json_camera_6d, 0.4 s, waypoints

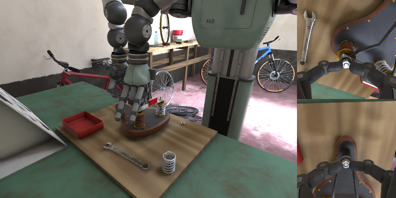R -115 -11 724, -1 92 39, 62 -31 72, 8, tips 0 -14 128, 23 96 134, 0 12 130, -23 98 134. L -30 27 563, 0 91 41, 35 -38 85, 9, tips 0 13 129, 23 -100 131, 0 -13 131, -23 -102 129. Base. Camera 368, 0 -92 -40
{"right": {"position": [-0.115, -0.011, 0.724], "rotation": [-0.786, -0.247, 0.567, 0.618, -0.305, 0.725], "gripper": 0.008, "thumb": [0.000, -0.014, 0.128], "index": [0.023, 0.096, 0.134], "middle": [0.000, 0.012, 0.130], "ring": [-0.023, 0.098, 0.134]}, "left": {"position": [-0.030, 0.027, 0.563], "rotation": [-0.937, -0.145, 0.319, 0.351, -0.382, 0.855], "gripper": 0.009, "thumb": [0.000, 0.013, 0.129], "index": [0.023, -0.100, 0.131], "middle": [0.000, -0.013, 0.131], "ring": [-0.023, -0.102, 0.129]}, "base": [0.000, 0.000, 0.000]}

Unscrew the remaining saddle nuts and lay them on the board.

{"right": {"position": [-0.114, -0.012, 0.722], "rotation": [-1.000, -0.016, 0.022, 0.027, -0.396, 0.918], "gripper": 0.000, "thumb": [0.000, -0.013, 0.127], "index": [0.023, 0.094, 0.136], "middle": [0.000, 0.007, 0.128], "ring": [-0.023, 0.092, 0.137]}, "left": {"position": [-0.031, 0.027, 0.563], "rotation": [-0.907, 0.168, -0.387, -0.422, -0.374, 0.826], "gripper": 0.000, "thumb": [0.000, 0.011, 0.127], "index": [0.023, -0.094, 0.136], "middle": [0.000, -0.006, 0.128], "ring": [-0.023, -0.094, 0.136]}, "base": [0.000, 0.000, 0.000]}
